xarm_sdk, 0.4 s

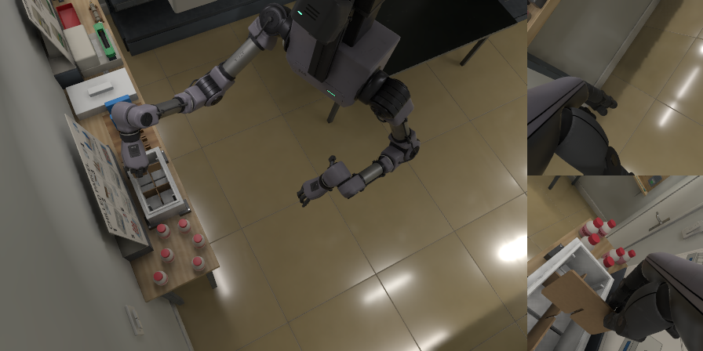R 662 -314 1047, 27 -11 -96, 40 91 1, 0, tips 15 40 124, 21 54 126, 5 54 125, -12 42 56, -28 40 51. L 241 204 872, -22 25 -94, -67 66 33, 96, tips 15 12 123, 26 -105 124, 5 -106 125, -16 -106 122, -40 -102 103. Base. Camera 855 296 2369, -33 -18 -93, -63 77 7
right.set_servo_cartesian([662.5, -314.3, 1047.3, 179.6, 16.8, 156.1])
right.set_gripper_position(0)
right.move_thumb(14.7, 40.4, 124.2)
right.move_index(21.0, 53.7, 125.8)
right.move_middle(5.0, 54.2, 125.0)
right.move_ring(-11.7, 41.9, 56.1)
right.move_little(-27.6, 39.7, 50.7)
left.set_servo_cartesian([241.4, 204.1, 872.2, 160.8, 1.5, -135.0])
left.set_gripper_position(850)
left.move_thumb(15.0, 12.0, 123.1)
left.move_index(25.9, -105.4, 124.4)
left.move_middle(5.0, -106.2, 125.3)
left.move_ring(-16.1, -106.3, 121.7)
left.move_little(-39.7, -102.0, 103.2)
base.move(0.0, 0.0, 0.0)

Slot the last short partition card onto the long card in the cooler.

right.set_servo_cartesian([661.2, -315.7, 1039.3, 177.4, 16.6, 156.0])
right.move_thumb(16.5, 52.0, 120.0)
right.move_index(20.0, 46.8, 123.3)
right.move_middle(5.0, 49.7, 123.0)
right.move_ring(-11.4, 41.1, 56.6)
right.move_little(-27.4, 39.7, 50.7)
left.set_servo_cartesian([241.3, 204.2, 872.2, 160.8, 1.5, -135.0])
left.move_thumb(15.0, 11.9, 123.1)
base.move(0.2, -0.1, 0.0)
